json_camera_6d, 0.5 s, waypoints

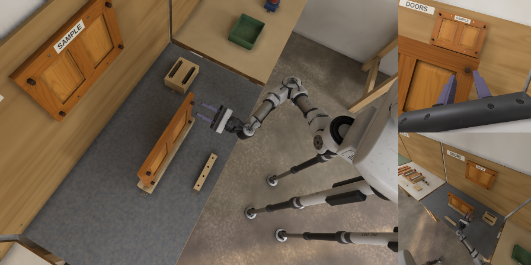R 10 -97 1020, -88 -41 -23, 45 -88 -14, 36. Base. Camera 1143, 9 -37 -92
{"arm": {"position": [0.010, -0.097, 1.020], "rotation": [0.148, 0.230, -0.962, 0.450, -0.882, -0.141], "gripper": 0.036}, "base": [0.000, 0.000, 0.000]}

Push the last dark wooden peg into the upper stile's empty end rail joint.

{"arm": {"position": [0.065, -0.045, 1.063], "rotation": [0.148, 0.225, -0.963, 0.449, -0.883, -0.137], "gripper": 0.110}, "base": [0.000, 0.000, 0.000]}
